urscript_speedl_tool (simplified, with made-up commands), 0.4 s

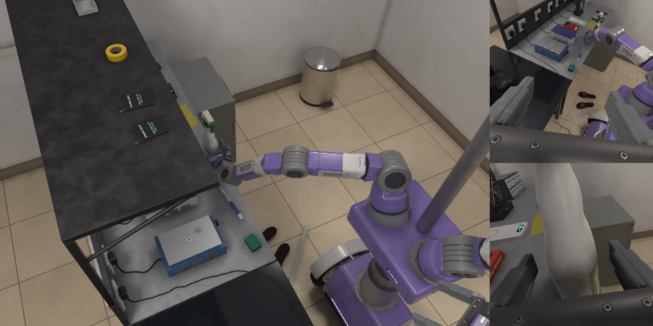R -135 1410 1158, -41 26 87, 90 0 43, 94. L 415 926 320, -62 49 61, 71 1 71, 94. Camera 1497, 0 80 61, 100 -1 0

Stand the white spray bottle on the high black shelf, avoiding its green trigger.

right: speedl(in_tool([-0.001, 0.001, 0.060, 0.00, 0.00, 0.00]), a=5)
right: rq_move(0)
left: speedl(in_tool([0.000, 0.000, 0.000, 0.00, 0.00, 0.00]), a=5)
left: rq_move(0)
